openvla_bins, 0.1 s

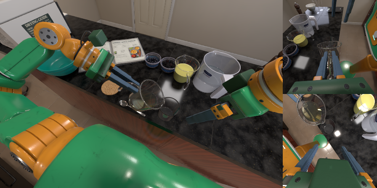R 165 50 277, -13 39 91, 91 -33 27, 80. L -22 -23 343, 75 46 47, -18 83 -53, 13. Camera 459, 0 -53 -85

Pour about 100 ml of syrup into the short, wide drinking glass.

128 128 128 128 128 128 255 130 128 126 130 122 132 1
